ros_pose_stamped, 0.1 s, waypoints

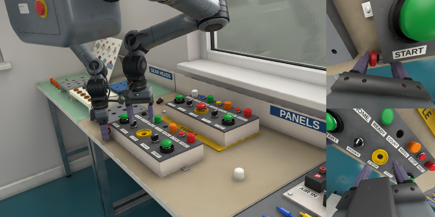R 239 25 127, -1 0 -100, 57 -82 0, 67. L 224 253 15, 0 0 -100, -61 -79 0, 61. Base. Camera -474 -803 601, 66 66 -37, 67 -73 -10
right_pose: {position: {x: 0.2392, y: 0.0250, z: 0.1265}, orientation: {x: 0.953, y: 0.301, z: -0.005, w: 0.000}}
right_gripper: {position: 0.0672}
left_pose: {position: {x: 0.2235, y: 0.2529, z: 0.0153}, orientation: {x: -0.947, y: 0.321, z: 0.001, w: 0.001}}
left_gripper: {position: 0.0608}
base: {forward: 0.0000, left: 0.0000, turn_left: 0.000}

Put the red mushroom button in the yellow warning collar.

right_pose: {position: {x: 0.2384, y: 0.0248, z: 0.1264}, orientation: {x: 0.954, y: 0.301, z: 0.001, w: -0.002}}
left_pose: {position: {x: 0.2271, y: 0.2552, z: 0.0154}, orientation: {x: -0.905, y: 0.426, z: 0.000, w: 0.001}}
left_gripper: {position: 0.0514}
base: {forward: 0.0007, left: 0.0003, turn_left: -0.001}
